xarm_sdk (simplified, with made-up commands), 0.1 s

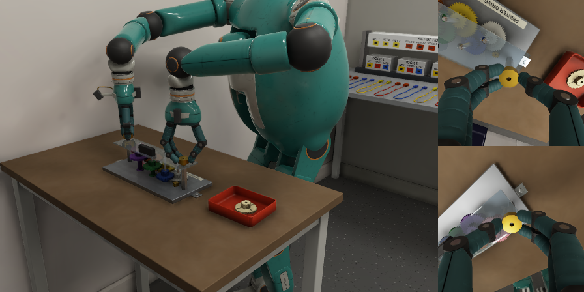R 505 26 101, -1 0 -100, -20 -98 1, 18, tips 0 -19 145, 12 16 146, -12 17 146. L 417 270 101, -1 0 -100, -76 65 1, 19, tips 0 17 145, 12 -18 147, -12 -19 146. Base. Camera 741 1223 506, -38 -86 -35, -92 40 0
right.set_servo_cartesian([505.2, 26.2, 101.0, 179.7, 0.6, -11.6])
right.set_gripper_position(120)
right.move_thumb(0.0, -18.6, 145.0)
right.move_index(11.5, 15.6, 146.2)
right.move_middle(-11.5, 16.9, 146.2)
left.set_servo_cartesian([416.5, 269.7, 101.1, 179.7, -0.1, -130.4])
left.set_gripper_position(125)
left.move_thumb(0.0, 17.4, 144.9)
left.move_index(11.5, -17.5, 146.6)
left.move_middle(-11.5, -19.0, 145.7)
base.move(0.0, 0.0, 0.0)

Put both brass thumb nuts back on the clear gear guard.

right.set_servo_cartesian([506.1, 26.6, 100.0, 179.7, 0.6, -11.6])
right.set_gripper_position(143)
right.move_thumb(0.0, -20.8, 145.0)
right.move_index(11.5, 18.1, 146.1)
right.move_middle(-11.5, 19.6, 146.3)
left.set_servo_cartesian([416.4, 270.1, 101.1, 179.5, -0.1, -130.4])
left.set_gripper_position(148)
left.move_thumb(0.0, 19.9, 145.1)
left.move_index(11.5, -19.8, 146.6)
left.move_middle(-11.5, -21.3, 145.9)
base.move(0.0, -0.1, 0.0)
